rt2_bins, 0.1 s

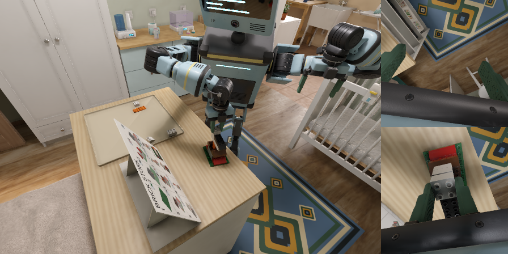R 445 -20 990, 0 0 -100, -48 88 0, 31. L 338 340 1186, 0 0 -100, 0 100 0, 110. Base. Camera 1100 17 1583, -72 -18 -67, -25 97 2

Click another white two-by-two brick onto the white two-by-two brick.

0 129 128 127 128 128 128 255 128 128 128 128 128 128 0 128 128 128
